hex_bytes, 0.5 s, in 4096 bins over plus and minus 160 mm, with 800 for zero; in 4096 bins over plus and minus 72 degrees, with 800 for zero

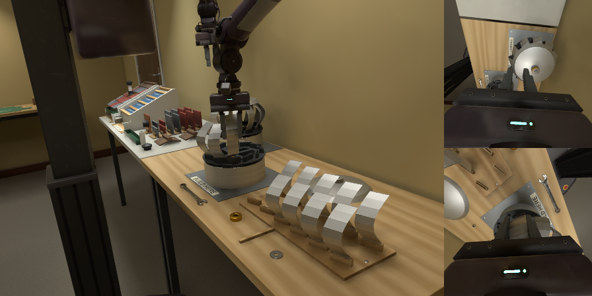R 10 241 931, -1 100 0, -100 -1 2, 34. L -45 52 1395, 0 100 -1, 89 0 46, 22. Base. Camera 1183, -2 29 96, 100 8 0

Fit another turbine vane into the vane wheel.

7C3800827800800800CD47FA8017FE800800800CDD800800800
